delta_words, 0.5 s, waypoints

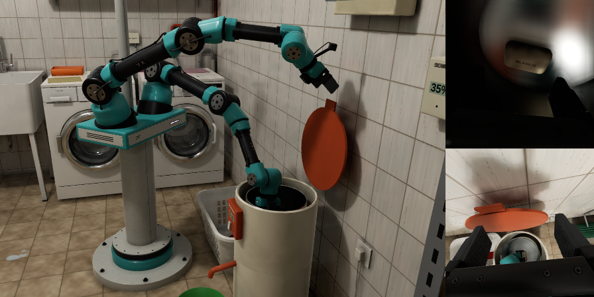R 372 241 1368, 68 70 19, 27 0 -96, 94. L 194 828 1405, -4 96 -29, 96 12 26, 94. Camera 1302, 0 34 94, 100 -1 0

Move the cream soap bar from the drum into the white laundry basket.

R right 0 L right 1 down 51 away 3 tipaway 1
